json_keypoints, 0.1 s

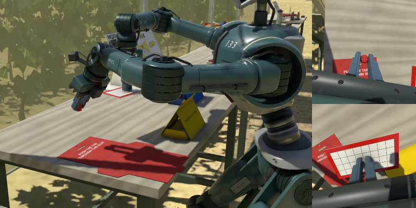R 435 -71 167, -1 0 -100, -62 -79 0, 8. L 575 47 136, 45 -35 -82, -61 -79 0, 17. Base. Camera 330 1178 503, 0 -95 -30, -100 -1 2
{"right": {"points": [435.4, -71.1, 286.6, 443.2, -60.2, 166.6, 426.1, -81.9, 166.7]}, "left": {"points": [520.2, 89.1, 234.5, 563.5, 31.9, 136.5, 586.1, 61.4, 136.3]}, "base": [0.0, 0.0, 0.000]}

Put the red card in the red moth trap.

{"right": {"points": [435.4, -70.9, 286.6, 440.9, -62.9, 166.6, 428.6, -78.6, 166.6]}, "left": {"points": [520.5, 89.3, 234.4, 568.8, 38.7, 136.3, 581.2, 55.0, 136.2]}, "base": [1.1, 28.9, 0.097]}
